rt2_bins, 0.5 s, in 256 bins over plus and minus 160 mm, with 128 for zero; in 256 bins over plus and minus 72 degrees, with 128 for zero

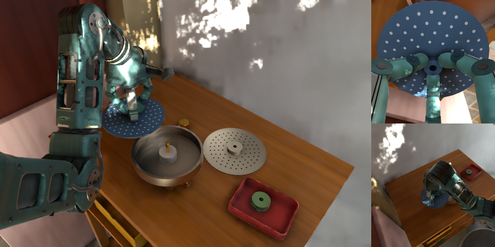R 475 212 142, 0 1 -100, -99 12 0, 18, tips 0 -17 151, 14 8 151, -16 9 151. Camera 152 -213 583, 57 46 -68, 64 -77 0

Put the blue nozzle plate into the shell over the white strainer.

0 128 54 124 128 128 129 250 128 128 128 128 127 128 128 128 128
